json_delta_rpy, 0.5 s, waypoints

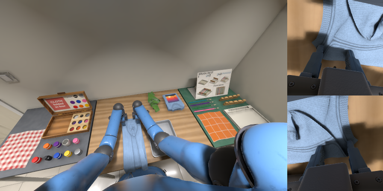R 554 -39 20, -3 4 -100, 100 1 -3, 50. L 554 91 20, -3 -3 -100, -100 0 3, 49. Base. Camera 108 -14 845, 66 -12 -74, -18 -98 0

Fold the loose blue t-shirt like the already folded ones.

{"right": {"position": {"x": -0.6, "y": 0.3, "z": -4.2}}, "left": {"position": {"x": 0.2, "y": 0.1, "z": -4.4}}}
